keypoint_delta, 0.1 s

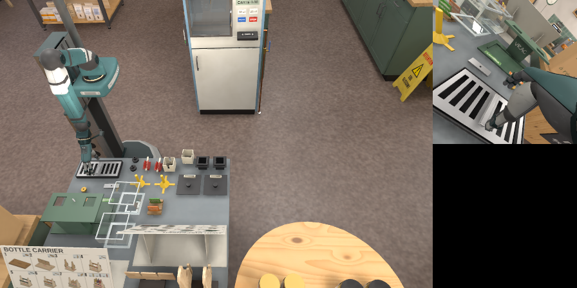R -728 1239 916, 5 100 -2, -4 -2 -100, 90, tips 15 -7 124, 24 97 125, 6 99 125. Base. Camera 2067, -4 76 64, 100 5 0

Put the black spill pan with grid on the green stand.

R481500448495499478494501523t500513500i500488500m500488500 B500500500
